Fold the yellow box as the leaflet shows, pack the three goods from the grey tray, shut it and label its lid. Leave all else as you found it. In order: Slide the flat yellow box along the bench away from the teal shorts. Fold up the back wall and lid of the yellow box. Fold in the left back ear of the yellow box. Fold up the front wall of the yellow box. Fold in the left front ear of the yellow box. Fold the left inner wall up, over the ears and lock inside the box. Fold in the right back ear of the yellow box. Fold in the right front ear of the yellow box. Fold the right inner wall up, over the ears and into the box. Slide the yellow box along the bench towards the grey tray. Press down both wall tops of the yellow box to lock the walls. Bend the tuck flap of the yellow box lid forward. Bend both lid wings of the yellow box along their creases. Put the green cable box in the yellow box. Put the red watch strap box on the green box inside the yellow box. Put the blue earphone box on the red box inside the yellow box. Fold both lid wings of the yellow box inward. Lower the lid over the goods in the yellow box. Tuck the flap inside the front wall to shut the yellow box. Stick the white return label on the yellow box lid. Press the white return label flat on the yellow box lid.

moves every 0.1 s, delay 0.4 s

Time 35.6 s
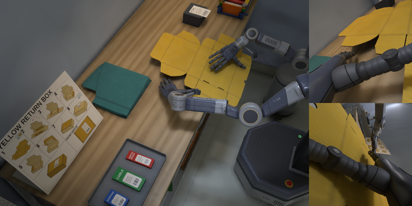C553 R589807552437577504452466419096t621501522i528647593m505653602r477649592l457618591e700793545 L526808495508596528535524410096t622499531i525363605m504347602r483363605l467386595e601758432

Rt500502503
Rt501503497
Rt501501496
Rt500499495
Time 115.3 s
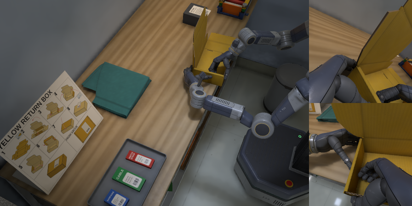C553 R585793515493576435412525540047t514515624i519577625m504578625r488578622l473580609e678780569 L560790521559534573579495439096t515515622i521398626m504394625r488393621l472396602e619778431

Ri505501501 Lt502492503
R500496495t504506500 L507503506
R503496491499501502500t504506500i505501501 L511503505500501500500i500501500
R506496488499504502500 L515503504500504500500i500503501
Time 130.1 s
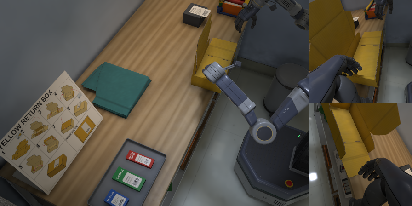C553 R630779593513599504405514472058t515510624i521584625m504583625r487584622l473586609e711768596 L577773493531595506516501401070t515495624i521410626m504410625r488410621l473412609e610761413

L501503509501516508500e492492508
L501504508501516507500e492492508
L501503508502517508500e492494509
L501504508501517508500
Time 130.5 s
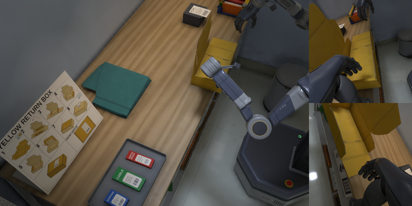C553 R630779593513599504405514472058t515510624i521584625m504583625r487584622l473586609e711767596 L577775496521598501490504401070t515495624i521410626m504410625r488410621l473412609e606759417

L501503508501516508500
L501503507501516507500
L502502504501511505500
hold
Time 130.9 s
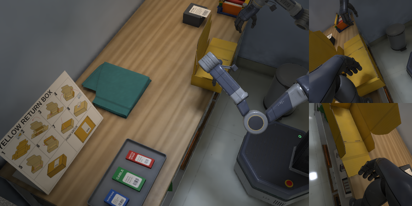C553 R630779593513599504405514472058t515510624i521584625m504583625r487584622l473586609e711767596 L577776500509600500464503407070t515495624i521410626m504410625r488410621l473412609e603756421

hold
hold
hold
L500500500
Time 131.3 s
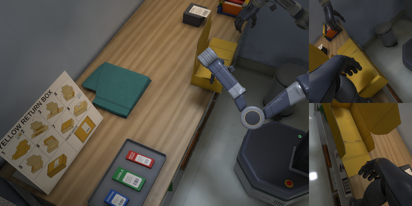C553 R630779593513599504405514472058t515510624i521584625m504583625r487584622l473586609e711767596 L576778503500600500447500415070t515495624i521410626m504410625r488410621l473412609e601755425

L500500499
hold
hold
hold
Rt514489500i500509500m500513500r500513500l501506499
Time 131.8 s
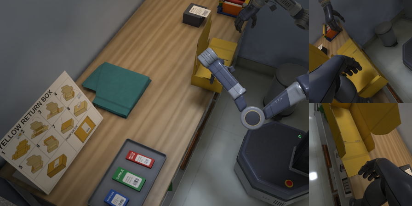C553 R630779593513599504405514472058t515510624i521584625m504583625r487584622l473586609e711767596 L576778503500600500447500415070t515495624i521410626m504410625r488410621l473412609e601755425

Rt514486501i500512499m500516500r500516499l500513495
Rt513480499i501516498m500516500r500516498l498513495
Rt513478494i501516497m501516498r499516497l498507497
Rt513477490i502516496m501516497r498515496l498505498
Rt514479487i501515495m500516496r498515495l498505498
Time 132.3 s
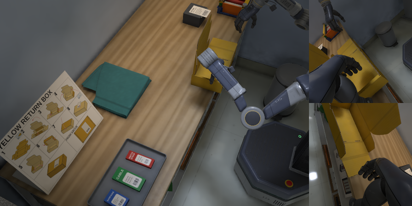C553 R630779593513599504405514472062t518508624i521585625m504585625r487586622l473588609e711767596 L576778503500600500447500415070t515495624i521410626m504410625r488410621l473412609e601755425

Rt513486489i501515494m500516495r498515494l499505497
Rt513493491i501515493m500516494r499515493l499505497
Ri501514492m500515493r499512494l499505497
Rt509499496i501513491m500514493r499510495
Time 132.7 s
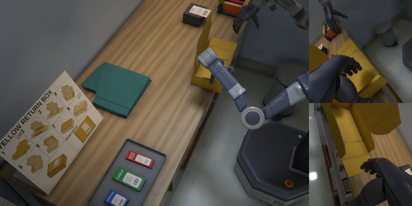C553 R630779593513599504405514472096t534486622i522603623m504604624r487605620l472598606e711767596 L576778503500600500447500415070t515495624i521410626m504410625r488410621l473412609e601755425

Rt507500498i501511491m500510495r500507496l498505497
Rt507500498i501508493m500507497r500506496l498505497
Rt510501495i501505496m500505498r500506496 L500501499t500495500i500503500m500504500r500504500l499502500
Rt514500492m500505498l499505497 L499508498500501500500t500494500i500504500m500505500r500505500l499502500
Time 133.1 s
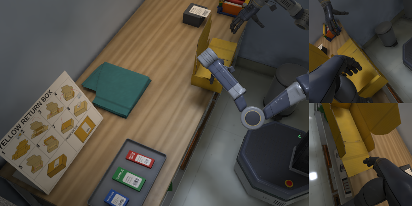C553 R630779593513599504405514472096t552468608i524624615m505627617r484626612l471602604e711767596 L576778503500600500447500415070t515495624i521410626m504410625r488410621l473412609e601755425

Rt514499490m500505498l499505496 L498516498500502500500i500504500m500505500r500505500l499502500
Rt511501493m500505497l499505496 L499520498t500495500i500504500m500505500r500505500l499498499
Rt512502491m500505497 L500521499t500495500i500504500m500505500r500505500l499497498
Rt510502493m500505497l498504497 L501521499i500504500m500505500r500505500l499496498
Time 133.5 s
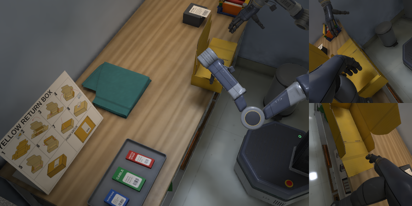C553 R630779593513599504405514472096t562472607i525635605m505638612r484635607l469607601e711767596 L576778503500600500447500415069t515495624i521411626m504411625r488411621l473413610e601755425

Rt510503493m500504497l498504496 L501520499t500496500i500505500m500505500r500505500l499492498e504506499
Rt508502494m500504497l499504496 L501512500t500496500i500505500m500505500r500505500
Rt510503492m500504497 Lt500496500i500505500m500505500r500505500
Rt510503491l499503497 Lt500496500i500505500m500505500r500505500
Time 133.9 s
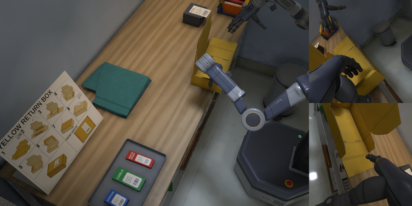C553 R630779593513599504405514472096t578471596i525636605m505645609r484637605l469610599e711767596 L575786502500600500446500416056t515488624i521416626m504418625r488418621l473418611e603758425

Rt511504488m500503497 Lt500496500i500505500m500505500r500505500
Rt511503485 Li500506500m500505500r500505500
Rt509503486 Lt499497500i500506500m500505500r500505500
Rt507503490 Lt499497500i500506500m500505500r500505500
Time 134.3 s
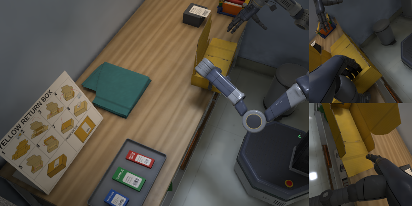C553 R630779593513599504405514472096t590476588i525636605m505650605r484637605l468612597e711768596 L575792502500600500446500416045t515483624i521422626m504424625r488424622l472410609e604760425

Rt506504491 Lt500497500i500506500m500505500r500505500
Rt505503493 Lt500496500i500506500m500505500r500505500
Rt506505490 Lt500496500i500506500m500505500r500505500
Rt506505490l499503497 Lt500496500i500506500m500505500r500505500
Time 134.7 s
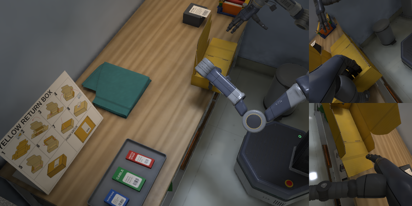C553 R630779593513599504405514472096t604481572i525636605m504653602r484637605l468612597e711768596 L575792502500600500446500416035t515480624i521429626m504430625r488430621l472410609e604760425

Rt506505487 Lt500496500i500506500m500505500r499505500
Rt505505488 Lt500496500i500506500m500505500r499505500
Rt505505485 Lt500496500i500506500m500505500r500505500
Rt504506485 Lt500496500i500507500m500505500r500505500
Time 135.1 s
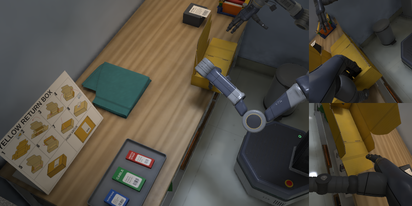C553 R630779593513599504405514472096t610485564i525636605m504653602r484637605l468612597e711768596 L575792502500600500446500416026t515476624i521435626m504435625r488435622l472410609e604760425

Rt503506485 Lt500496500i500507499m500505500r500505500
Rt502504488l500501499 Lt500496500m500505500r500505500
Lt500496499i500505498m500501499r500507500
L502500502500502500500t501482494i499511496m500503498r500506500
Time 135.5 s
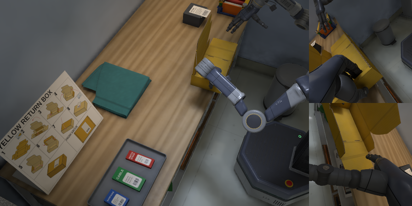C553 R630779593513599504405514472096t618494547i525636605m504653602r484637605l467614596e711768596 L575792502500600500446500416014t515471624i521443626m504442625r487442622l472410609e604760425

L505500508500505500500t503470487i499517492m500505496l501501500
L509499514500508500500t504466484i498520491m500507496
L510499517500509500500t503468485i497521490l501502500
L509499514500508500500i493521490r502507497l500502501
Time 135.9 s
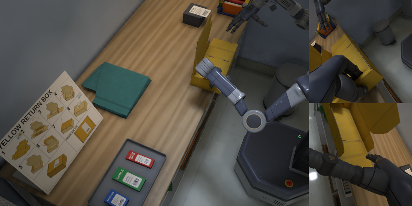C553 R630779593513599504405514472096t622500533i525636605m504653602r484637605l467614595e711768596 L575792502500600500446500416008t515469625i521446626m504447626r487447622l472410609e604760425

L505500507m501507497r502509496l500502501
hold
Lr501507497l501500500
hold
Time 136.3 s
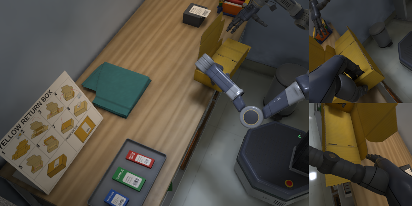C553 R630779593513599504405514472096t622501531i525636605m504653602r484637605l467614595e711768596 L578792508500600500437500422003t517466624i524447626m504448624r487449623l473411609e602759429

Lt501480492i498513494m500504498r501504498l500499500
Lt500497499i500502499m500501500r500501500l499500500
Lt500501500i500499500m500499500r500499500l500499500
Lt500502500i501497500m500497500r500497500l500498499
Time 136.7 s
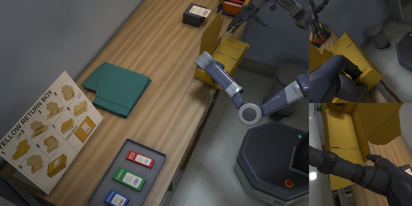C553 R630779593513599504405514472096t622501531i525636605m504653602r484637605l467614595e711768596 L579792510500600500434500425003t516466624i522447626m504449624r487452622l472413610e601759431

L501499499500501500500t500503500i500497500m500496500r500497499l501497499
Lt500505500i500490500m500491500r500491500l500494498
Lt499514500i499480499m500483501r500477501l500488495
Lt499520500m500480501r500475501
Lt499525500i499476499m500472501r500474500
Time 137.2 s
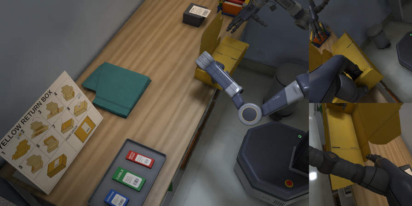C553 R630779593513599504405514472096t622501531i525636605m504653602r484637605l467614595e711768596 L579792510500600500435500424007t517469624i522445626m504447624r487450623l472412610e601759431

Lt499524500i500477500m500478501r500477499l501496498
Lt500514500m500481500l500495497
Lm500490500r500487499
hold
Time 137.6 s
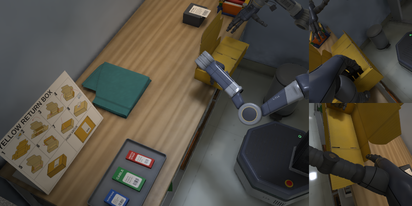C553 R630779593513599504405514472096t622501531i525636605m504653602r484637605l467614595e711768596 L579792510500600500434500425042t516484624i521426625m504428625r487427623l472401605e601758431

Lt500499500
hold
hold
L501492499500499500500
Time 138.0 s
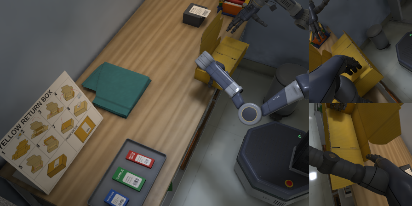C553 R630779593513599504405514472096t622501531i525636605m504653602r484637605l467614595e711768596 L579792510500600500434500425081t515502624i521405626m504406625r487406622l472398603e601758431

L501474500500498500500
L501463501500496500500e491484500
L502469502500492499500l500498499e494487498
L503480503500488498500l500499500
L504490504500485497500l500501501
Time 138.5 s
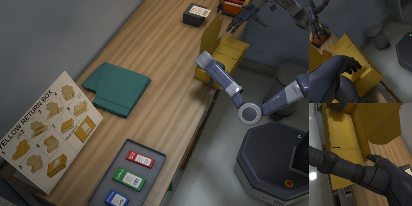C553 R630779593513599504405514472096t622501531i525636605m504653602r484637605l467614595e711768596 L580791510500600500434500425081t515502624i521405626m504405625r487404622l472398603e601758431

L504496505500482497500l500504502
L504498505500481497500l500505503
L504498505499482497500l500505502
L504498505499482497500
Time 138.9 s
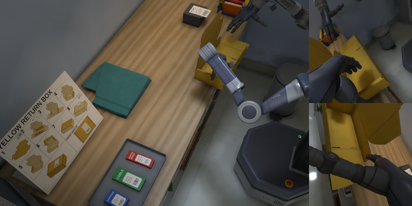C553 R630779593513599504405514472096t622501531i525636605m504653602r484637605l467614595e711767596 L580778511502600500444501417081t515502624i521405626m504405625r487404622l472397603e599754430

L505498505500482497500e504505494
L505498505500482497500l500501501
L504498505500481497500
L504498505500481497500
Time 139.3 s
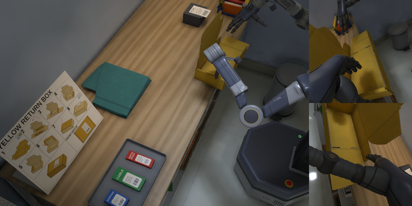C553 R630779593513599504405514472096t622501531i525636605m504653602r484637605l467614595e711767596 L582777513506600500469502405081t515502624i521405626m504405625r487404622l472403606e601757428

L505498505499482497500l500499500
L504497505499482497500
L504498505500482497500
L504499505500482497500
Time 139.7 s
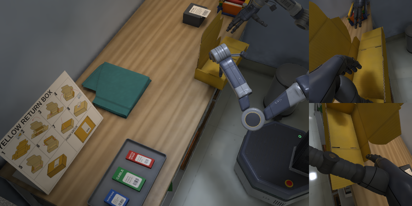C553 R630779593513599504405514472096t622501531i525636605m504653602r484637605l467614595e711767596 L583776516511599502497502400081t515502624i521405626m504405625r487404622l472404607e603759426

R498502502 L503500506501481497500e502503501
R491509507500501500500 L501502507502481498500
R486514511 L500504507502482498500
R484516513500502500500 L500505508503482497500
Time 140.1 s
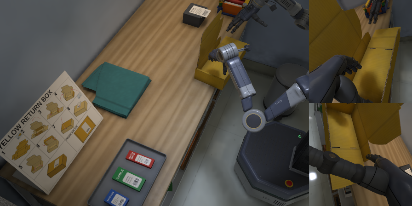C553 R630779593513599504405514472096t622501531i525636605m504653602r484637605l467614595e711767596 L585775518514599504522501402081t515502624i521405626m504405625r487404622l472405607e605762426

R486514512 L499505509503482498500
L499504509503482498500
L499504508503482498500
R501499499 L500505508503482498500
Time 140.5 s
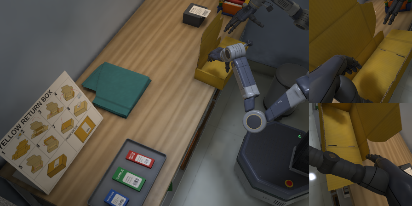C553 R627782596514599504405514473096t622501531i525636605m504653602r484637605l467614595e709768596 L586776522516598511552501414081t515502624i521405626m504405625r487404622l472405607e606764427

L500508509503483498500e504506509
L499514509503485498500
L498523508502488499500
L497534507501493499500
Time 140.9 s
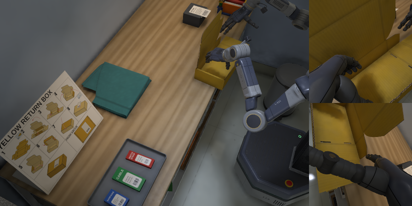C553 R623786599514599504404514474096t622501531i525636605m504653602r484637605l467614595e707768596 L585778527515597521573503432081t515502624i521405626m504405625r487404622l472405607e609768430

L498534505500497500500
L499519502
hold
L501499499501500500500
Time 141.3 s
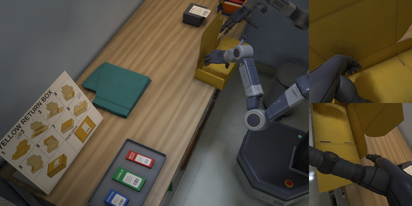C553 R623786599514599504404514475096t622501531i525636605m504653602r484637605l467614595e707768596 L584785531513595528587503451081t515502624i521405626m504405625r487404622l472405607e612772434

L501499499
hold
hold
hold
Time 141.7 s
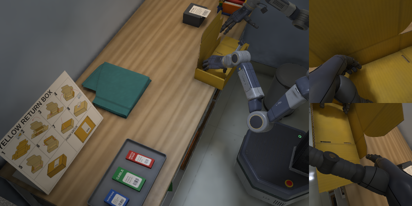C553 R623786599514599504404514475096t622501531i525636605m504653602r484637605l467614595e707768596 L583794533512595528588503453081t515502624i521405626m504405625r487404622l472405607e617776434

R500499499
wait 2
R489509510501501497500 L500508499500504500500
R477518519502502494500 L500516499500507500500e502501493
R476517509501502495500 L499519499500505500500
R482512493501501498500 L500516499
R491507482 L502513499
